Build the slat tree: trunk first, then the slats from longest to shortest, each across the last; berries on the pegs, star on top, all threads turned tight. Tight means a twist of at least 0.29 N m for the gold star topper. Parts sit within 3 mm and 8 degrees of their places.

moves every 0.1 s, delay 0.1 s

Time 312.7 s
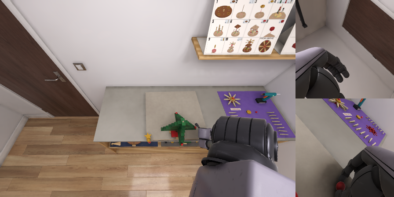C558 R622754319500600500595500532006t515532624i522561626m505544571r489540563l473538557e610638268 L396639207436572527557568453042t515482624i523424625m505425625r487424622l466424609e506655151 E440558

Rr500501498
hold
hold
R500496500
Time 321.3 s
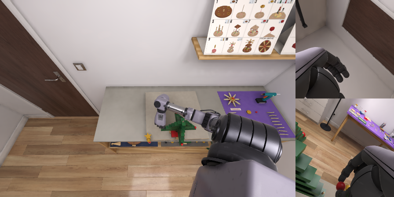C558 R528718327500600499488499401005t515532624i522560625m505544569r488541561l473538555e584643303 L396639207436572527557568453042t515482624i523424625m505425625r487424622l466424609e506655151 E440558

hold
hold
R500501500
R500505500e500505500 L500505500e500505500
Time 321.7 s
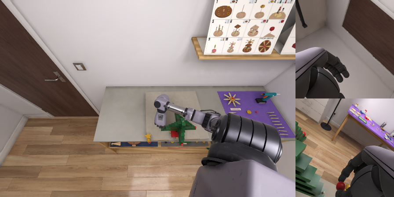C558 R528718327500600500489500401005t515532624i522560625m505544569r488541561l473538555e584643303 L396639207436572527557568453042t515482624i523424625m505425625r487424622l466424609e506655151 E440558

R500513500e500513500 L500513500e500514500
R500521500e500520500 L500521500e501520500
R500524500e499522499 L500524500e501521500
R500522500e499521499 L500522500e501521500
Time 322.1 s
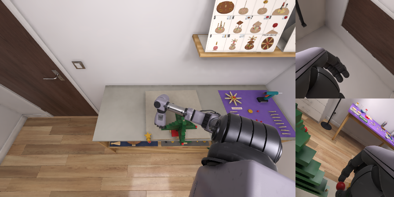C558 R526715325500600500488500401005t515532624i522560625m505544569r488541561l473538555e582638301 L394635206437572527557567453042t515482624i523424625m505425625r487424622l466424609e504650150 E440558

R500517500e502519501 L500517500e498521500
R500509500e503512502 L500509500e498514500
hold
R500500500
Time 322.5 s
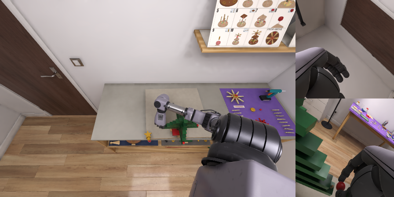C558 R527716328500600500488500401005t515532624i522560625m505544569r488541561l473538555e583641305 L395637209436572527557568453042t515482624i523424625m505425625r487424622l466424609e504653153 E440558

hold
hold
R502501499
R504502498
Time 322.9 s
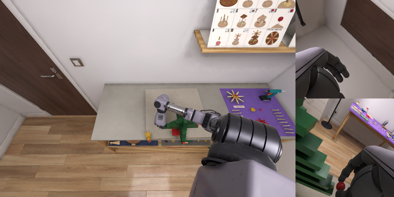C558 R527717328500600500488500401005t515532624i522560625m505544569r488541561l473538555e583641304 L394637209437572527557568453042t515482624i523424625m505425625r487424622l466424609e504653153 E440558

R505503498
R505503498
R504504499
R502505499
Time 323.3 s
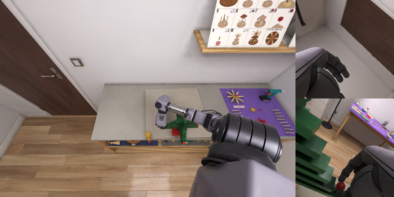C558 R529718327500600500488500401005t515532624i522560625m505544569r488541561l473538555e584641304 L395637209437572527557567453042t515482624i523424625m505425625r487424622l466424609e504653153 E440558

R500505500
R499505500
R500505500
R500505499
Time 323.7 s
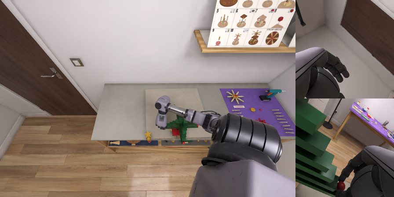C558 R529720327500600500488500401005t515532624i522560625m505544569r488541561l473538555e584642303 L395637209437572527557567453042t515482624i523424625m505425625r487424622l466424609e504653153 E440558

R500504500
R500503500
R500502500
R500501500
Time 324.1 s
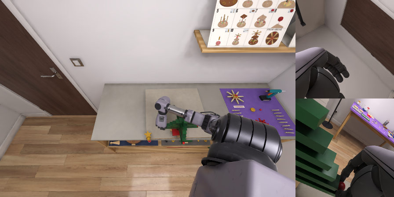C558 R529722327500600500488500401005t515532624i522560625m505544569r488541561l473538555e583642302 L395637209437572527557568453042t515482624i523424625m505425625r487424622l466424609e504653153 E440558

hold
hold
R500501500
R500502500t501503499i500497499
Rt500501500i500499500
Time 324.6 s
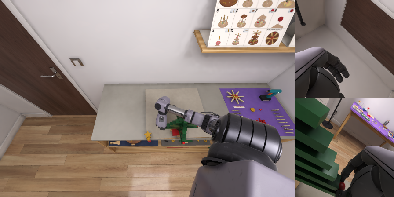C558 R529722327500600500488500401005t515532624i522560625m505544569r488541561l473538555e582643302 L395637209437572527557568453042t515482624i523424625m505425625r487424622l466424609e504653153 E440558

Rt500499500i500501500
hold
Rt500499500i500501500
Rt500499500i500501500
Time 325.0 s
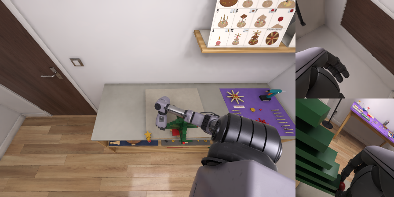C558 R529722327500600500488500401007t515530624i522562625m505544569r488541561l473538555e582643302 L394637209437572527557568453042t515482624i523424625m505425625r487424622l466424609e504653153 E440558

Rt500497500i500503500
Rt500497500i500504500m500500501r500500501l500500501
Rt500497500m500500503r500499503l500499503
Ri500502500m500500504r500499504l500499503
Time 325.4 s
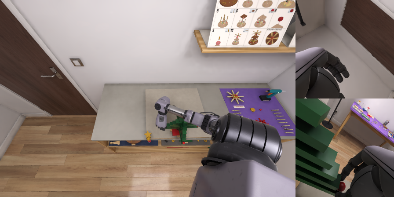C558 R529722327500600500488500401012t515528624i522565625m505544569r488541561l473538555e582643302 L395637209437572527557567453042t515482624i523424625m505425625r487424622l466424609e504653153 E440558

R500499500m500500504l500500503
R498493500i500501500r500500502l500500502
R496487500t500498500i500502500
R491482500499503499500t500494500i500506500r500500501
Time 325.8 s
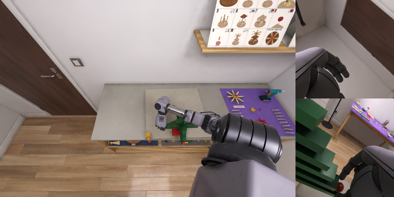C558 R528720327500600500488500401014t515527624i522567625m505544574r489540565l473538559e583642302 L395637209437572527557567453042t515482624i523424625m505425625r487424622l466424609e504653153 E440558

R486482499498506498500t501492500i501508500
R483488499498511498500t500494500
R484496498497515497500
R485500498496518496500
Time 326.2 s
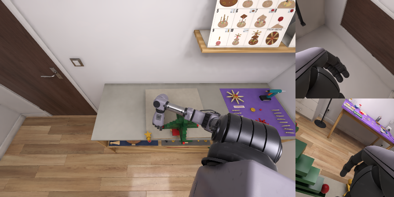C558 R523715327503600498477499403025t515519624i523575625m505544574r489540566l473538559e583641305 L394637209437572527557568453042t515482624i523424625m505425625r487424622l466424609e504653153 E440558

R485501498496519495500
R485501498496519495500
R485501498496519496500
R486502498497518496500
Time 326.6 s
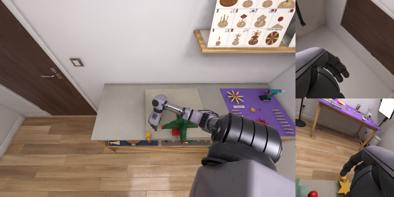C558 R517715326509599490451496413026t515518624i523575625m505544574r489540566l473538559e580642305 L394637209437572527557568453042t515482624i523424625m505425625r487424622l466424609e504653153 E440558

R487503498497518496500
R488506498496518496500
R490509499496519496500
R490510499497519496500
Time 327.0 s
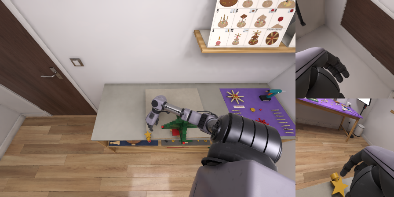C558 R512717325511598482429495429026t515518624i523575625m505544574r489540566l473538559e578643304 L395637209437572527557568453042t515482624i523424625m505425625r487424622l466424609e504653153 E440558

R491511499497518496500
R491511499497518496500
R491511500497518496500
R492511499496518496500
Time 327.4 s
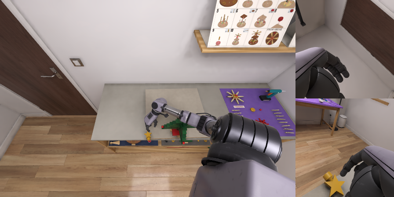C558 R508721324511596474413497451026t515518624i523575625m505544574r489540566l473538559e577645302 L394637209437572527557568453042t515482624i523424625m505425625r487424622l466424609e504653153 E440558

R492511499496518496500
R492511499497518496500
R491512499497518496500
R491512499497519496500
